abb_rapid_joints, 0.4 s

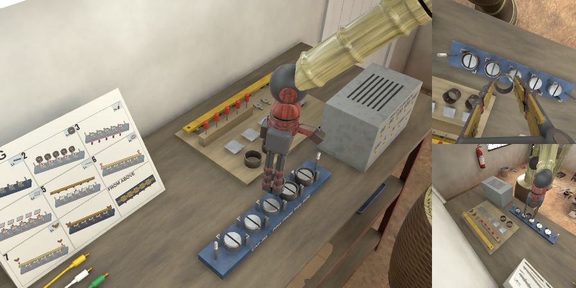R joints -43 6 31 98 0 45 12, 410 356 956, 1 0 -100, -53 85 0, 48. Torso joints 190. Base. Camera -99 910 1740, 60 -44 -67, -59 -81 0
MoveAbsJ [-43.2,5.8,31.1,97.8,-0.4,44.6,11.7], vmax, fine, tool0;
g_MoveTo 48.3;
Set_torso [190.1];
Set_base [0.0,0.0,0.0];

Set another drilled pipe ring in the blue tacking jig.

MoveAbsJ [-46.8,6.8,31.5,97.3,0.1,43.8,20.8], vmax, fine, tool0;
g_MoveTo 43.7;
Set_base [0.0,0.2,0.0];
